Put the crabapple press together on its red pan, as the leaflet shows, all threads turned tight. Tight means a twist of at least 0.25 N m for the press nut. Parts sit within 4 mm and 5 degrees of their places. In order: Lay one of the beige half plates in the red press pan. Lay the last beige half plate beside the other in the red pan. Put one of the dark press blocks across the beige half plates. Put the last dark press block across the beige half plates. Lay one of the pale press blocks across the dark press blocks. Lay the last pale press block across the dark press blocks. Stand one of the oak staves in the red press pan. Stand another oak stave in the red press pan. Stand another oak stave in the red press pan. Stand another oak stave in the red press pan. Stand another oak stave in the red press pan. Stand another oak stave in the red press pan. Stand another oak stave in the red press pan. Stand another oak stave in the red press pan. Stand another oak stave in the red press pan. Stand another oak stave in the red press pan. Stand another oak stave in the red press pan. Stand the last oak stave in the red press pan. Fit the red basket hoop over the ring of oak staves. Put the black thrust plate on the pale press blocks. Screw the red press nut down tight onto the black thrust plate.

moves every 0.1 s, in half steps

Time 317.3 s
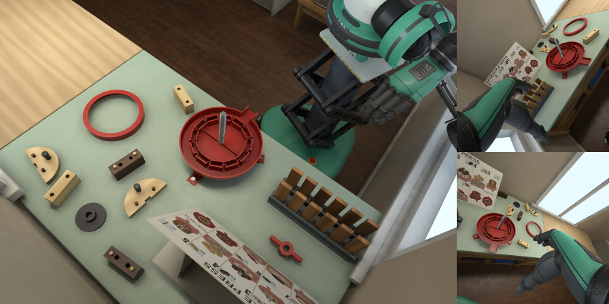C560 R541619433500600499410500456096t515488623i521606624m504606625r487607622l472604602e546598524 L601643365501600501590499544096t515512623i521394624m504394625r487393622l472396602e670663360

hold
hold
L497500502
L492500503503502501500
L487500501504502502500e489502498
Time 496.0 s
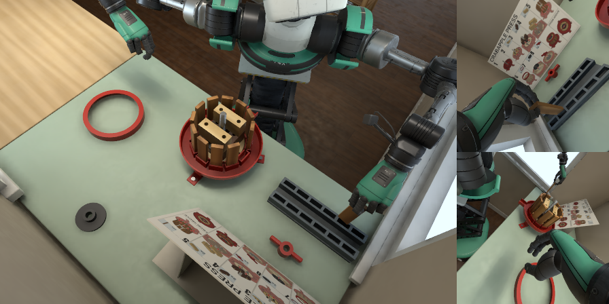C560 R445676436500600499576499435021t515528624i523564625m506565626r490540566l478539560e442679511 L590678317513598484579499561007t515465624i523442625m506443625r491460560l479461554e657654398

L398482575500562500500e482498487
L399484572500568500500e474500481
L400482571500570500500r499499499l500499499
L404484569502570499500
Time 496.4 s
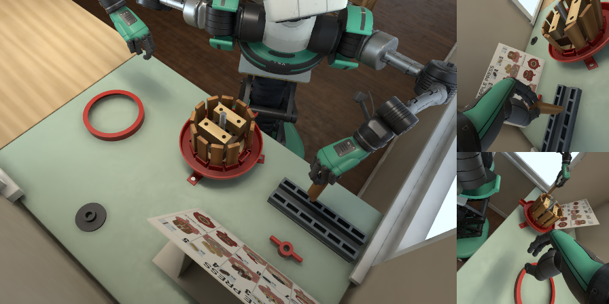C560 R445676436500600499576499435021t515528624i523564625m506565626r490540566l478539560e442679511 L568675332504598479599499516007t515465624i523442625m506443625r490460558l479460552e652653394

L404484569501570502500
L402486570501570502500r500499499l500499499e437500469
L400488571501568502500e426494469
L399490572501564502500e417498470
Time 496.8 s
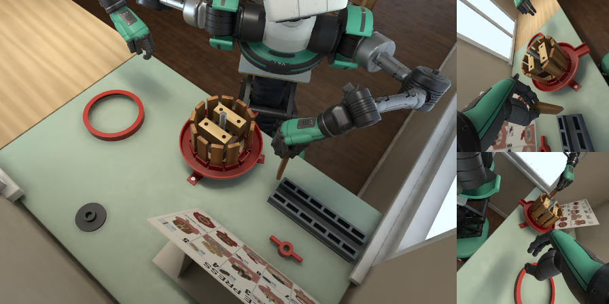C560 R445676436500600499576499435021t515528624i523564625m506565626r490540566l478539560e442679511 L546672347493598480594500465007t515465624i523442625m506443625r490459557l478459551e638653387

L399494572500558500500r500498499l500499499e410498474
L406496565500550500500e413496482
L430494550501532502500e438492492
L458498531501514502500e463500495
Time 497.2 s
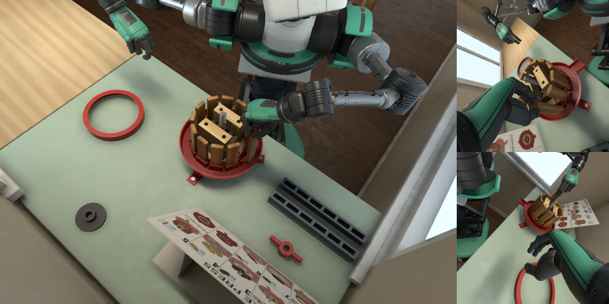C560 R444676436501600499576499435021t515528624i523564625m506565626r490540566l478539560e442679511 L527671359487598484578500438007t515465624i523442625m506443625r490457556l478458551e621652383

L481498515500504500500e486500500
L492500505
L497498502500500500500
hold
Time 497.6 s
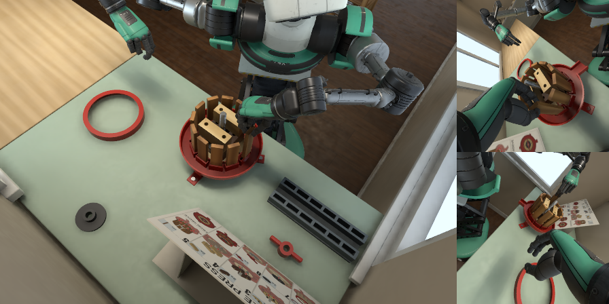C560 R445676436500600499576499435021t515528624i523564625m506565626r490540566l478539560e442679511 L525671361487598484578500437007t515465624i523442625m506443625r490457556l478458551e618652383

hold
hold
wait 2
L497508502501504502500
L492516503502508503500
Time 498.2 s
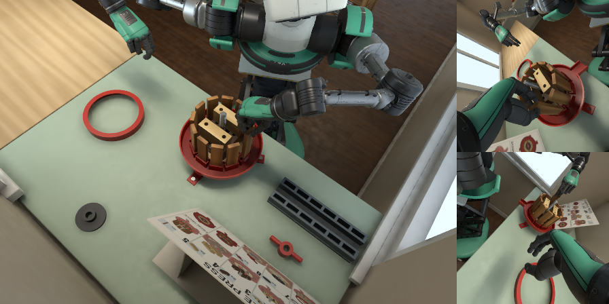C560 R445676436500600499576499435021t515528624i523564625m506565626r490540566l478539560e442679511 L525672361486598485576501435007t515465624i523442625m506443625r490457556l478458551e618652383

L494518502502506503500
L498516501
L501516502
L501516502
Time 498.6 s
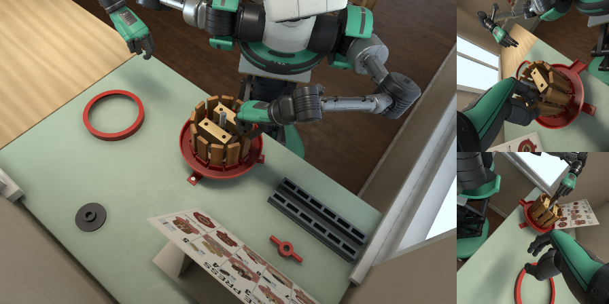C560 R445676436500600499576499435021t515528624i523564625m506565626r490540566l478539560e442679511 L524676361484598485575502434007t515465624i523442625m506443625r490457556l478458551e618655382

L500512500
hold
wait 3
Rt500498501i501504501m500501500
Rt500484502i501521500m500512500r500501505l501500501
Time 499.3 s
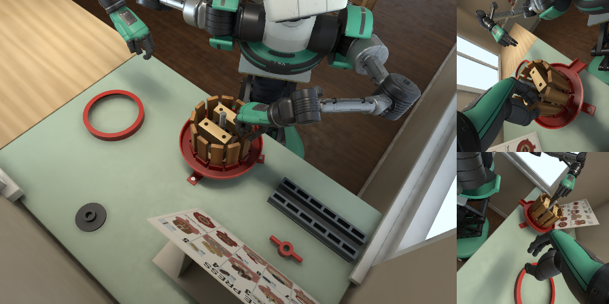C560 R445676436500600499576499435022t515528625i524565625m506565626r490540566l478539560e442679511 L524677361484598486575502434007t515465624i523442625m506443625r490457556l478458551e618656382

Rt500460498i500541495m500531499r499510529l501500515
Rt500446486i499553485m498552489r496545547l497521540
Rt499456483i496538485m498546485r496578535l490560539
Rt498474484i497524486m498533484r499577506l489582506
